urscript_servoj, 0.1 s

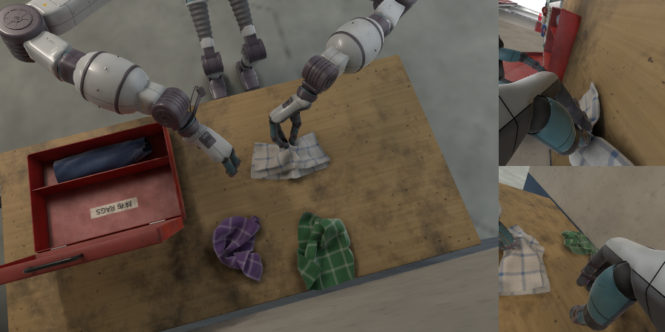R joints 148 57 -114 111 75 -39 33, 798 -188 933, 16 8 -98, 85 49 18, 36, tips 21 30 153, 30 86 154, 6 86 155. L joints 103 45 -67 113 72 -51 -45, 769 27 861, 61 -7 -79, 11 99 0, 0, tips 20 -44 153, 30 -63 155, 6 -64 155. Torso joints 287. Base. Camera 1165 -187 2020, -29 6 -96, 30 95 -4
servoj([2.5907, 0.9984, -1.9880, 1.9338, 1.3092, -0.6781, 0.5846]) # right
rq_move(178) # right
set_thumb([0.021, 0.030, 0.153]) # right
set_index([0.030, 0.086, 0.154]) # right
set_middle([0.006, 0.086, 0.155]) # right
servoj([1.8038, 0.7859, -1.1769, 1.9657, 1.2507, -0.8904, -0.7785]) # left
rq_move(255) # left
set_thumb([0.020, -0.044, 0.153]) # left
set_index([0.030, -0.063, 0.155]) # left
set_middle([0.006, -0.064, 0.155]) # left
set_torso([0.287])
set_base([0.000, 0.000, 0.0000])

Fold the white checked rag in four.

set_thumb([0.021, 0.029, 0.154]) # right
set_index([0.030, 0.086, 0.155]) # right
set_middle([0.006, 0.086, 0.154]) # right
servoj([1.7946, 0.7929, -1.1752, 1.9855, 1.2077, -0.8722, -0.7694]) # left
rq_move(254) # left
set_thumb([0.025, -0.078, 0.139]) # left
set_index([0.028, -0.040, 0.144]) # left
set_middle([0.007, -0.053, 0.149]) # left
set_base([0.000, 0.000, 0.0001])
